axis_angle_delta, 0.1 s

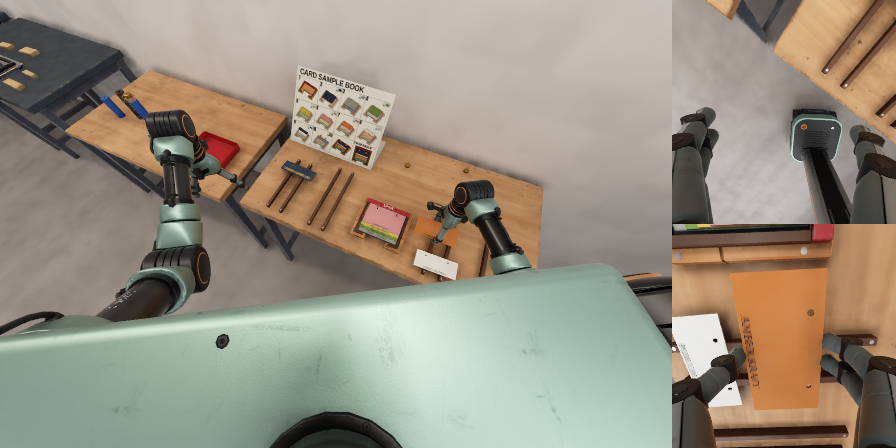R 405 -410 925, 1 0 -100, 86 -51 1, 73, tips 0 -46 146, 12 44 147, -12 44 147. L 566 305 1072, 0 0 -100, 0 -100 0, 126, tips 0 75 145, 12 -74 147, -12 -74 147. Base. Camera 115 -8 1660, 44 -5 -90, -12 -99 0

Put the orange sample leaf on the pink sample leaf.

right position: 2.0 5.2 -0.1; rotation: 0.13 0.76 -0.63 0.5; gripper: 5.8; thumb: 0.0 0.5 0.0; index: 0.0 -0.3 0.0; middle: 0.0 -0.4 0.0
left position: 0.0 0.0 0.0
base: 0.0 0.0 0.0
